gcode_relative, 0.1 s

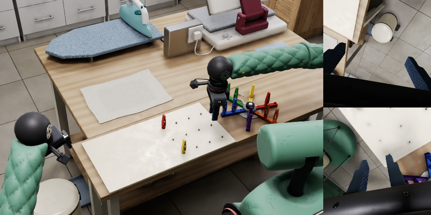R 564 -50 171, 0 0 -100, 96 -28 0, 32. L 454 567 295, 37 -16 -91, -23 94 -26, 110. Base. Camera -440 630 1214, 69 -32 -65, -40 -92 3

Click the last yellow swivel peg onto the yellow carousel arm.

T1 G91 G1 X-0.6 Y26.4 Z-5.3 A0.0 B0.0 C4.0 S32.4
